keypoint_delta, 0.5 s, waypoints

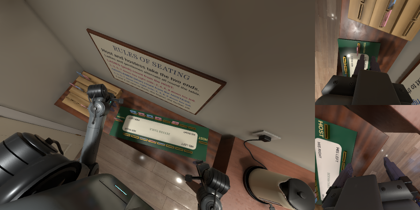R 221 737 -92, 0 100 0, 23 0 -97, 94. L -276 712 267, 0 100 0, 34 0 94, 20. Base. Camera 1672, 0 93 37, 100 0 0

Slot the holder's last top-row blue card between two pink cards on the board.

R500500500 L360494636502499502497500503
